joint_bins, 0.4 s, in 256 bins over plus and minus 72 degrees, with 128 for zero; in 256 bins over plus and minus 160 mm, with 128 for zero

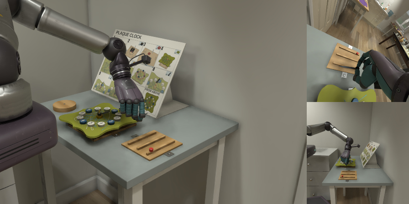R joints -54 74 -67 102 -144 -60 -87, 462 -47 71, 0 0 -100, -42 -91 0, 2, tips 18 34 106, 19 57 108, 7 44 65, -10 41 58, -21 41 52. Torso joints 713. Base. Camera -263 -646 507, 75 55 -37, 59 -81 2

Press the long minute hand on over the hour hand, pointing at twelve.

114 130 129 118 129 113 144 0 128 128 128 128 128 128 128 129 128 127 129 127 128 129 127 128 128 128 128
